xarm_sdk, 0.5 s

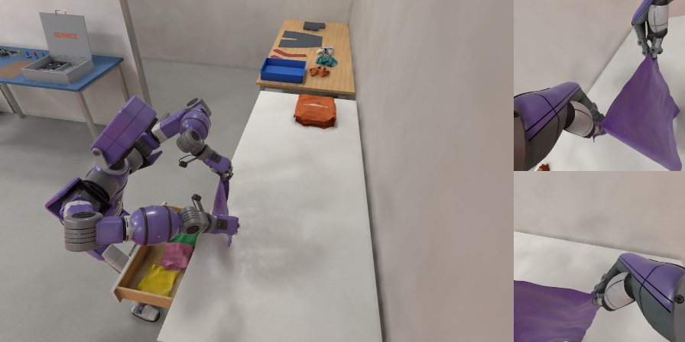R 596 -58 1058, -10 55 -83, 98 18 0, 0, tips 15 43 124, 22 49 125, 7 49 126, -13 47 122. L 510 113 1123, 3 31 -95, -100 6 -2, 0, tips 9 -47 123, 21 -46 124, 8 -57 129, -12 -47 122. Base. Camera 869 -733 1956, -19 73 -66, 96 27 2
right.set_servo_cartesian([596.0, -58.2, 1058.3, -179.9, -34.1, 100.3])
right.set_gripper_position(0)
right.move_thumb(14.7, 43.3, 123.9)
right.move_index(21.9, 49.4, 125.4)
right.move_middle(7.1, 49.2, 125.7)
right.move_ring(-12.6, 47.0, 121.7)
left.set_servo_cartesian([509.8, 112.6, 1123.2, -178.9, 18.0, -93.0])
left.set_gripper_position(0)
left.move_thumb(8.7, -46.5, 123.1)
left.move_index(21.4, -46.4, 124.3)
left.move_middle(8.3, -57.1, 129.1)
left.move_ring(-12.5, -47.0, 121.9)
base.move(0.0, 0.0, 0.0)

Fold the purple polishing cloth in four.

right.set_servo_cartesian([597.8, -68.4, 1072.1, -179.2, -23.9, 102.0])
right.move_thumb(19.9, 78.4, 104.1)
right.move_index(18.5, 26.5, 113.6)
right.move_middle(5.1, 37.1, 119.3)
right.move_ring(-12.6, 47.6, 121.7)
left.set_servo_cartesian([497.4, 104.5, 1112.1, -177.2, 7.7, -88.1])
left.move_thumb(19.6, -79.9, 104.9)
left.move_index(18.2, -27.0, 113.6)
left.move_middle(4.7, -38.8, 119.6)
left.move_ring(-12.5, -47.3, 121.9)
base.move(-0.1, -0.1, 0.0)
